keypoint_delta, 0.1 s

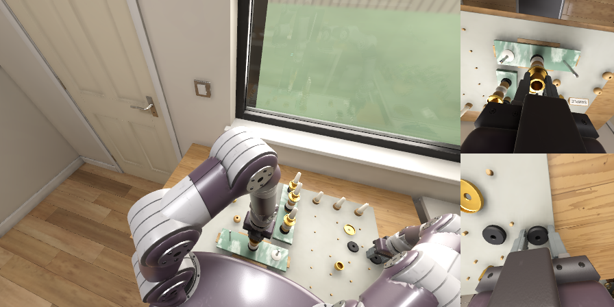R 613 879 215, -1 100 0, 94 0 -34, 43. L 93 716 247, 0 100 0, -92 0 38, 29. Base. Camera 903, 0 74 68, 100 0 0

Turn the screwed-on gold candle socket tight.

R500500500509501497491501504 L500501500487499505514499493 B500500500
